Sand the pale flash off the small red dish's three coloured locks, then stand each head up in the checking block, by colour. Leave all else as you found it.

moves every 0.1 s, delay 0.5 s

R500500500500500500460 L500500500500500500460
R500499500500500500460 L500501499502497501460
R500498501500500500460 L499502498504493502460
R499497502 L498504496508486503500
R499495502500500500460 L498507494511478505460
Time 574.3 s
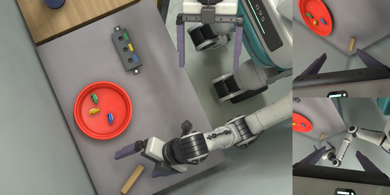C584 R545741296507557418596475491128e498749392 L497783227444579474580543458128e579790254

R499493502500500500460 L497508492514473507460
R499492503500500500475 L497509492515471508469
R498492503 L497509492515471509500e493503523
R498493503 L497509492515471510500
R499493503 L497509491515470510500
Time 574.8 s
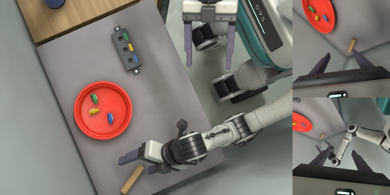C584 R545739297507557418596475491079e498749392 L496784226445579472583549475083e578791256

R499492503 L497508491514470510500
R498492503 L497508492514470511500
R499493503 L497509492513470511500
R499493503 L497509491513470512500
R499492503 L497508491513471513500e496499512
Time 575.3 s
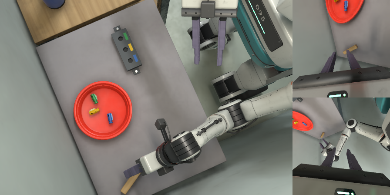C584 R544735298507557418596475491046e498746392 L494790222448579466570562536044e574792267

R499492503 L497508492513471513500e499500504
R499492502 L497508491513470513500e501501498
R498493502 L497509491512470514500e503502496
R499493503 L497509491512471515500e503502497
R499492503 L497509492512472515500e502502497
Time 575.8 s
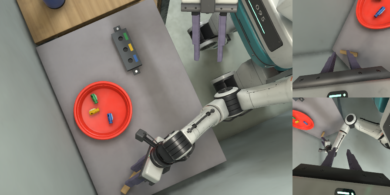C584 R544731300507557418596475491046e498743393 L493794217453578458522556580044e571792277

R498492503 L497508492512471516500e500501500
R498493503 L497508492511472516500e501500500
R499493503 L497508493510474515500e501500500
R499495502 L498507494508478513500e501501497
R499496501 L499505496506485509500e501501497
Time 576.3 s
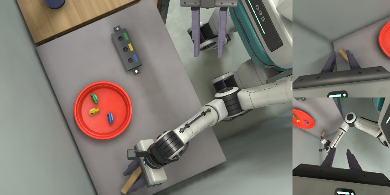C584 R543727301507557418596475491046e497740393 L491799212457576452468537587044e571792277

L499502497503492505500
L500500499501497502500
L500500500
hold
hold
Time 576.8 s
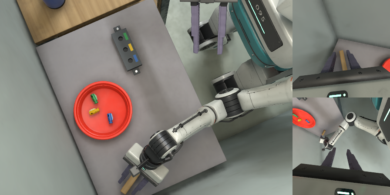C584 R542724303507557418596475491046e497738394 L490803208462575446421504561044e571793276

L500503500
L499507498
L498513497
L498517496500501500500
L499519497
L499517498500501501500
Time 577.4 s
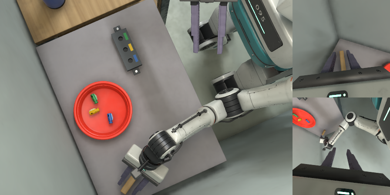C584 R542723303507557418596475491046e497738394 L490804207462574445418500557044e571792276

L499512499
L500508500
L500504500
hold
hold
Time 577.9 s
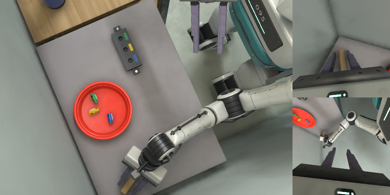C584 R542723303507557418596475491046e497738394 L489812206461574446419500558044e573794276

L500500500500500500460
L500500500500500500460
L500500500500500500460
L500500500500500500461
hold
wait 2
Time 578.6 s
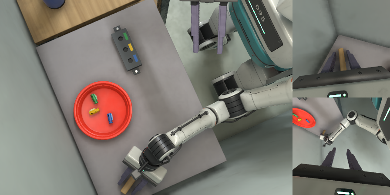C584 R542723303507557418596475491046e497738394 L489815206461574446419500559044e575796276

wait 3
R497504501502502496482 L500497500
R492510503505506492500 L500494500
R486518505509511486500 L499489501
R481524506513515481500 L500485501
R477527507515518479500 L500483500
R476528508516520479500 L500482500
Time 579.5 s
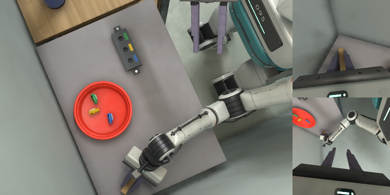C584 R542723303507557418596474491046e497738394 L489815206461574446419500559020e575796276

R476529509516522480500 L500482503
R476529509516523482500 L500482508501501501500
R476529509516524483500 L500484515502501503500
R477528509516524484500e500495505 L500485521503502504500e503503504
R476528509516525485500e500489507 L500485526503503505500e506506500
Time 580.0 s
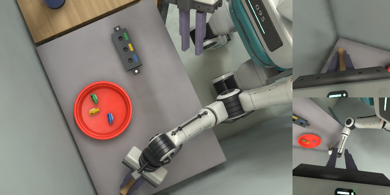C584 R532735306508572431578452459028e497740396 L489808206460574446419500559020e573794276

R476528509516526487500 L501485528503503505500e505505505
R476527509516527488500e500491500 L500485529504503505500e503504508
R476527509516528490500e500488499 L500485530504503505500e504504503
R476527509516528491500e500489496 L500486529503503505500e504505504
R477527509516528493500e500487494 L500485528503503506500e503503508
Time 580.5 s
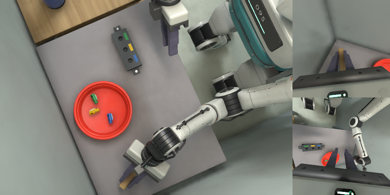C584 R521749310509586450537451422028e497740399 L489799212456574448420495560020e572793277

R476527509517529494500e500489491 L500485529504503506500e503503503
R476526509516529496500e501488488 L501485529504503506500e503503501
R476526509516529498500e501489486 L500485528503503505500e502502502
R476526509516529499500e501492483 L500484529503503505500e502501499
R477526509517529500500e502490480 L500485529503503506500e502501501
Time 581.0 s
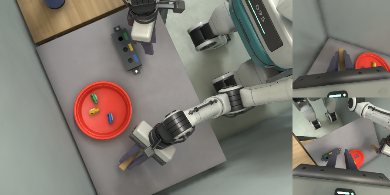C584 R507765315509596474482476405028e497734399 L489791228446571455425483564020e574795279

R476526509517529502500e503493477 L500486529503503506500e501501507
R476525509516528505500 L500485529504503506500e500500502
R476525509516528506500 L501484529503503506500e500500499
R476525509517528507500 L501484529503503505500e499500505
R476525509517528508500 L500485529503503505500e498499504
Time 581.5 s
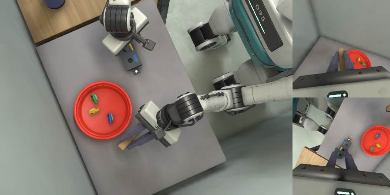C584 R493781320510599503428510431028e498729392 L489781246435567463432470567020e576797281

R477524509516526510500 L500484527503503506500e499499498
R480522508514523510500 L500486525503503505500e499499501
R484516505511517509500 L501490519502502504500
R489510504507511506500 L500494513501501503500
R495505502503505503500 L500497506
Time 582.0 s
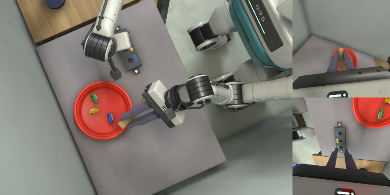C584 R479795325510595530402515484028e500729376 L489773262426561471439459568020e576797283

hold
hold
hold
B500500501
B503500508
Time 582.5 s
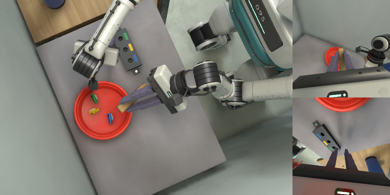C584 R471804328510588546402501520028e507736359 L489767272421556475445452569020e576797285

B508500522
R500500498 L500500499 B513500539
B517501552
R500500498 L501500499 B520501561
B522502567
L500501499 B523502569
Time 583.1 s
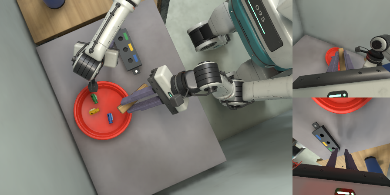C584 R470804326509588546402500518028e506737358 L490767270421556474444452568020e576797284

B522501566
B520501559
R500500501 B516501548
B512500535
R500500501 L500499501 B506500520
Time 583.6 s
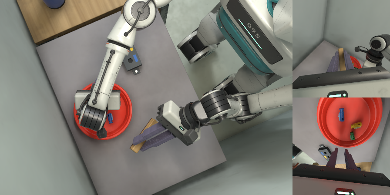C584 R469804289499588547400500496028e499737331 L500767240429556457431452554020e581797274

L499499502
R499499502 L499499502500500500500
hold
hold
hold
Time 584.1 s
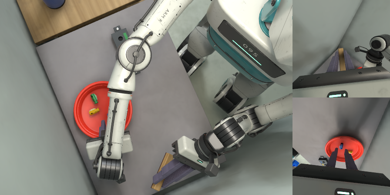C584 R475804259490588546403500477028e496737303 L514767216438556445422452540020e588797264

hold
hold
R500504501
R499509503
R499514505500501500500
R499518505
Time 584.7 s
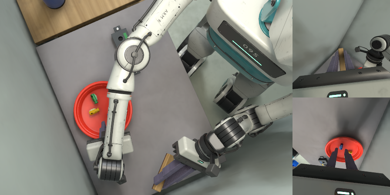C584 R475804259490588546403500477028e495737302 L515767216438556445422452540020e588797263

R499518504500501500500
R499514502
R500510501
R500506500
R500503499
hold
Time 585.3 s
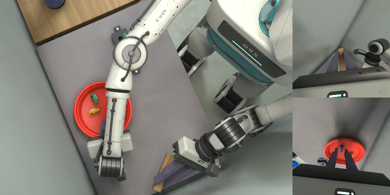C584 R474809261490588546402500478028e493740304 L514767216438556445422452540020e588797263

hold
R500500500500500500472
hold
hold
hold
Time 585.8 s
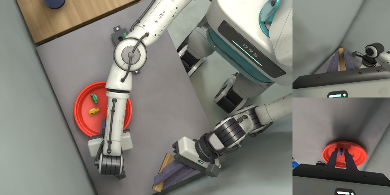C584 R474814262490588546402500479028e493742304 L515767216438556445422452540020e588797263

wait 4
R500494500
R500487500
R502479498499501499500
R505474496497503497500
R512474489491508494500
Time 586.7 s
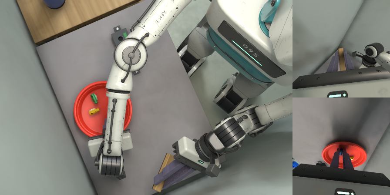C584 R474814261490588546402500479013e493742304 L515767216438556445422452540020e588797263

R519475482486512490500e485484516
R526477476482516485500e482487519
R531479471480519481500
R533478470480521479500
R532477470481521478500
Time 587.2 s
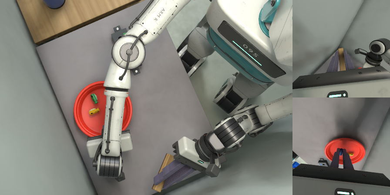C584 R475806260493590544402502480013e492738305 L515767216438556445422452540020e588797263

R532476470483520476500
R532475470485518474500
R530474472486517474500
R527473475488515476500e491518517
R522475481492511481500
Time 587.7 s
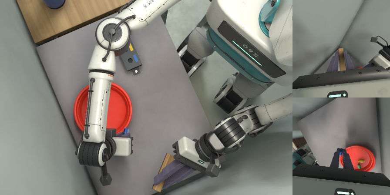C584 R490793247528595510404528507013e482734315 L514767216438556445422452540020e588797263

R518478487495506488500
R512485493497503494500
R506491497
R502496500
hold
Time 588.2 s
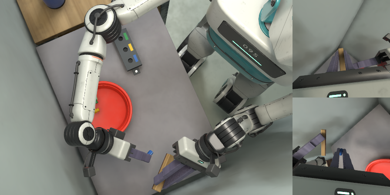C584 R507779232564571470433571522013e475743325 L514767216438556445422452540020e588797263

hold
R500501500
hold
hold
R501499500
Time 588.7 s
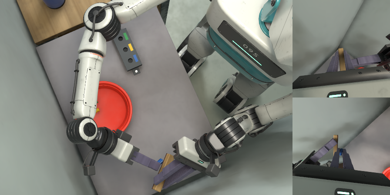C584 R512771229570561463443579523013e474745327 L515767216438556445422452540020e588797263

R501498499
R502497499
R502496499
R502496499
R502497499
R501498500499499500500
hold
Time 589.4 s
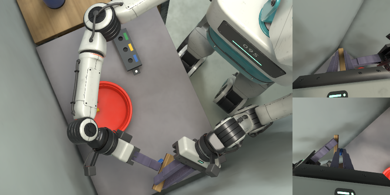C584 R513771228570561463443579522013e474744326 L515767216438556445422452540020e588797263

R501499500500500500500
hold
hold
R500499499
hold
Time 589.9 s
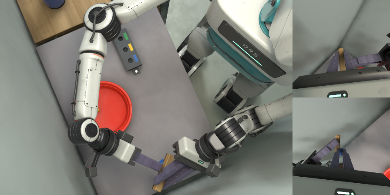C584 R513770228570561463442579522013e474744326 L515767216438556445422452540020e588797263

R501500501
R503500502
R501499501
R500498498
R501499499
R502500501
